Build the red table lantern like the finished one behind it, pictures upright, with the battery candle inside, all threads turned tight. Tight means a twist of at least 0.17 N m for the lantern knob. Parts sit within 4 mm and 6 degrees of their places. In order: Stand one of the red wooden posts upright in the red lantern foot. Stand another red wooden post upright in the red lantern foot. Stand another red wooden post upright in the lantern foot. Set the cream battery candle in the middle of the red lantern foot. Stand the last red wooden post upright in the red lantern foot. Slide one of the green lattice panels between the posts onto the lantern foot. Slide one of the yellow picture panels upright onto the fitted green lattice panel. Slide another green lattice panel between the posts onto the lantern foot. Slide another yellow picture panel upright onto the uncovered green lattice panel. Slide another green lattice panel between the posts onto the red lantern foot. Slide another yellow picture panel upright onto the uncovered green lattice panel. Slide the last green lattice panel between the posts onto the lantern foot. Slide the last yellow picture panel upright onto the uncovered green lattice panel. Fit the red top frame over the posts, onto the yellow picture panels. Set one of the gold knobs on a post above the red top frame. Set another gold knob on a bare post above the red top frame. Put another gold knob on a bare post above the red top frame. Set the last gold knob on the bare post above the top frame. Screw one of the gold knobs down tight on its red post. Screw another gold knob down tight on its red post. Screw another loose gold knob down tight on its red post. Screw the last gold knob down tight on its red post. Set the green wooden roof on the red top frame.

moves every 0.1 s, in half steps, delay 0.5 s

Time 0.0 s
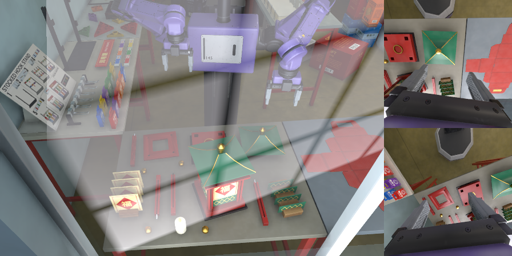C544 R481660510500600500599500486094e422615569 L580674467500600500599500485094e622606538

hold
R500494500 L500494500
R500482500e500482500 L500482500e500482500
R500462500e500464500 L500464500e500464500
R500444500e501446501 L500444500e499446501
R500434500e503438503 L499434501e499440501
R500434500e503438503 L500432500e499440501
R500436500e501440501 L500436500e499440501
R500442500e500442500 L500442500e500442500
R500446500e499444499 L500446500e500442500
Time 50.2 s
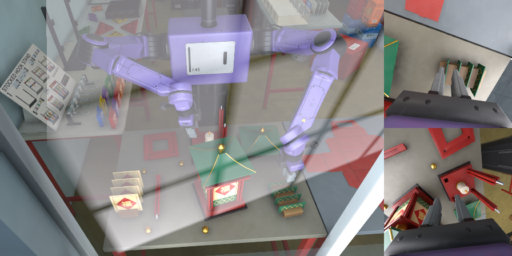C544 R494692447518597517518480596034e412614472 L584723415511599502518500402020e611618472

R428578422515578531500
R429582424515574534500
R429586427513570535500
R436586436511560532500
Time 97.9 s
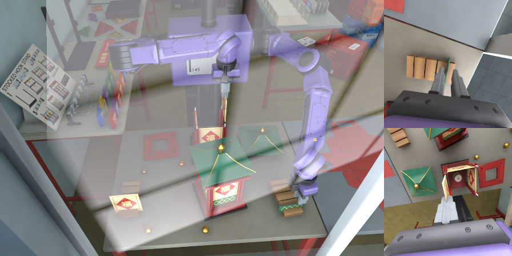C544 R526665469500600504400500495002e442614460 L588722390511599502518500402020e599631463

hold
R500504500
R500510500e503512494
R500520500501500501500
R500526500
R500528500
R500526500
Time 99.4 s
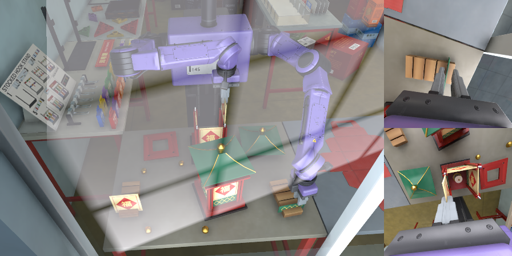C544 R526671469500600505400500495002e442618458 L588723390511599502518500402020e599631463

R499510501499500499500 L499516501
R499524504497500500500 L499530501
R499546504496500499500e500528492 L500546503
R499566504e505540489 L499548501
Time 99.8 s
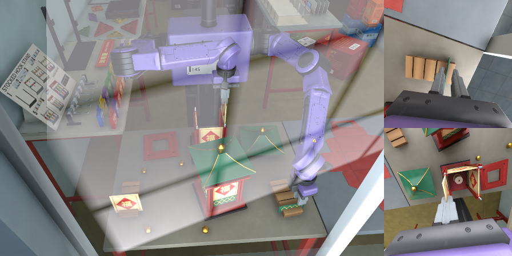C544 R526672469500600502400500495002e443618458 L588723390511599502518500402020e599631463

R500584503497500500500e504554484 L500536500
R499592501e505556486 L500520500
R499592501e507558487
R499586501 L499502501500500500480
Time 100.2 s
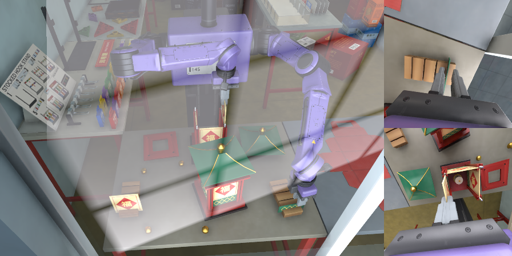C544 R526674469500600502400500495002e442619458 L588725390511599502518500402020e598632462

R499570501
R499552501 L500500500
hold
R500514500500500500514
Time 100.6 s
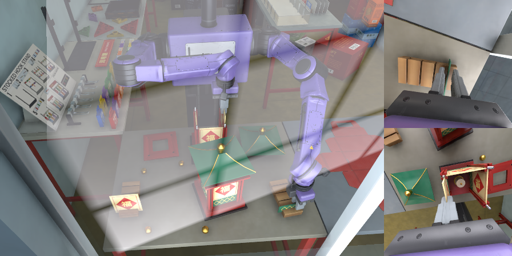C544 R526687470500600500400500495002e443625456 L588730390511599502518500402020e597636462

hold
hold
hold
L500498500
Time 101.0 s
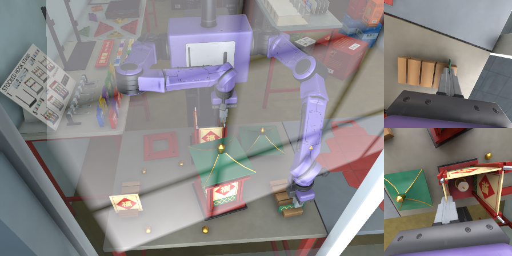C544 R526698470500600500400500495002e444633455 L588731390511599502518500402002e597636462

L500486500
R500496500 L500472500
R500486500 L499452501
R500472500 L496438507500504500500
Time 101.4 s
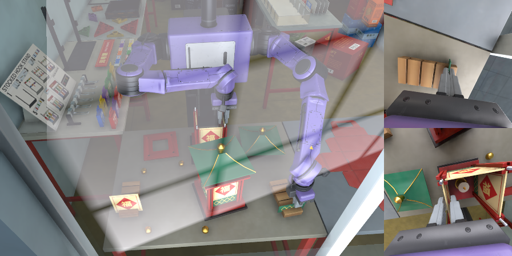C544 R526699470500600500400500495016e444634454 L588731390511599502518500402002e597636462

R499452501e496474504 L485432524501520501500
R496438499e489466506 L473430546503536503500
R480436489500508500500e473464510 L459434569507556504500e547430537
R457442475500520500500e449464515 L448438586507570504500e550432543
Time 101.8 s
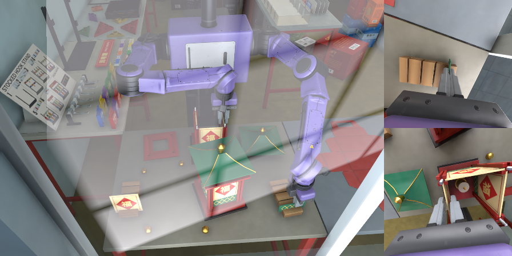C544 R526699470500600500400500495016e444634454 L588728390511599502518500402002e598635462

R425456456500534500500e418472524 L440442597510580504500e550440546
R403466440500546500500e395478535 L434446600510584504500e546446547
R385478426500554500500e384488544 L432448603510586504500e542454546
R379484418500558500500e384496549 L432448603509588505500e539462543
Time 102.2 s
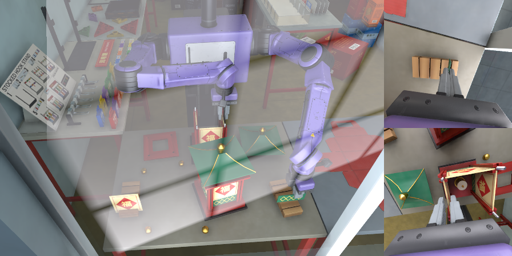C544 R525691470500600500400500495016e443630455 L585718394511599501507500400002e601627464

R378494411500558500500e392504552 L434448603507588504500e538470542
R379502406500558500504e402512553 L434446600507588504500
R382510404501556501500e416516550 L434446600507588504500
R382516401501556501500e427522547 L433444599507588504500
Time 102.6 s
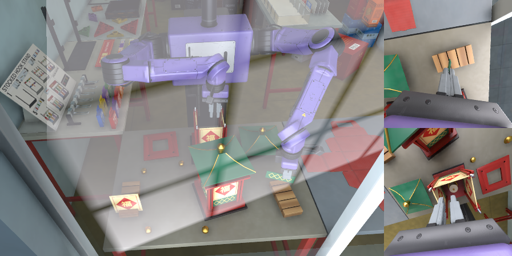C544 R515684463500600500401500513016e433625458 L577709409509600501466504406002e609616471

R383524399500554503500 L434444600507588504500
R385530398499554501500 L436444599507588504500
R386534399499554501500 L437444600507590504500
R389536399499554501500 L438446599506590503500
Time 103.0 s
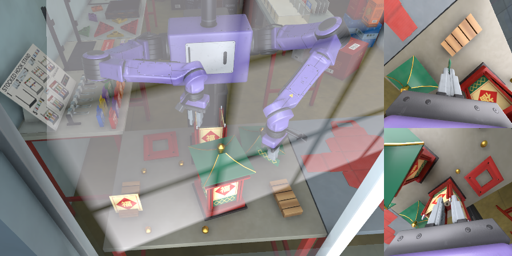C544 R496683449501600500410501543020e415626466 L566701424507600501427506432002e614611478

R389536399499554501500e481522515 L437448598506592503500
R389538399499554501500e486526509 L433450596504592504500
R387538398499554501500 L428454592504594504500
R387536398499554501500 L421458588504594507500e478496485
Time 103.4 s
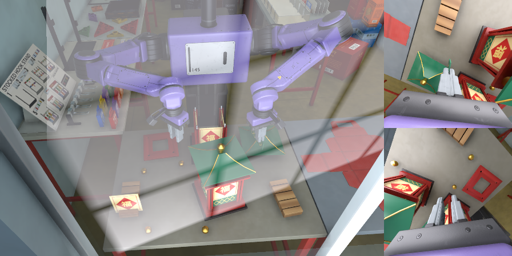C544 R478687433501600501426500567020e405629473 L556692440506600501404506473002e618608483

R389536396499552501500 L414464584504594507500e465498472
R393534398499552501500 L408468578503594508500e455500466
R402536406499548501500 L401474574502596507500e442502456
R413534417499542501500 L397480567500596508500
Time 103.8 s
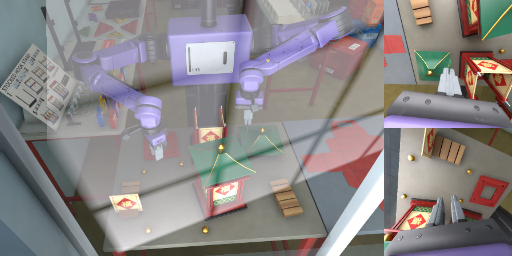C544 R461692417501600500449500586020e401632476 L546684455504600500402504521002e618605485

R438536441499530501500 L391486565499594510500
R461532460499520501500 L390490560499592510500
R483528481 L396496553497584511500
R494520492 L409502546499572510500
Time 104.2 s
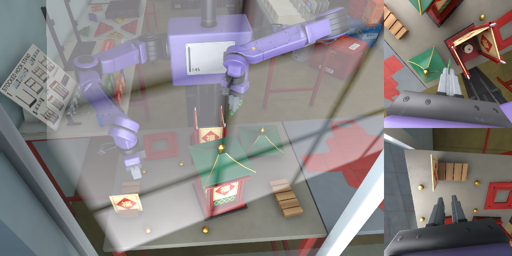C544 R444698401501600501475500597020e401635475 L533678468502600500425501566002e614604482

R500512497 L434512531497550509500
L458520521500532506500
L479520510499516504500
L492518503
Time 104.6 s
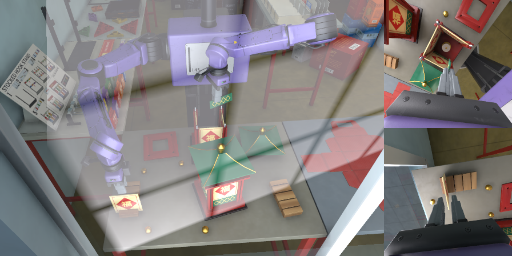C544 R434703392500600501491499600020e405638471 L517676477498600499466500594002e602604475

hold
hold
R500500500 L499502501
hold
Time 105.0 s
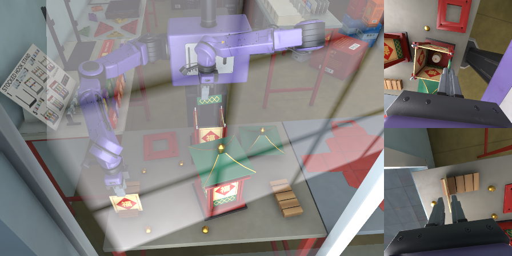C544 R433705391500600500493500600020e406639470 L507678482494600500493500600002e592607469

hold
hold
hold
L500508500
